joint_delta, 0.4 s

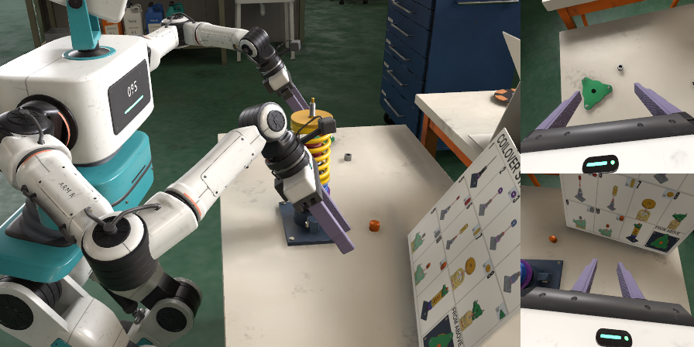R joints 74 41 -64 106 -123 87 50, 582 -169 123, 54 8 -84, 13 -99 -1, 48. L joints 79 90 -76 124 -113 70 50, 470 424 107, 54 11 -83, 19 -98 0, 128. Torso joints 203. Base. Camera 574 -985 670, -15 87 -46, 99 16 -2

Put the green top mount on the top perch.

L446504463430457404488501
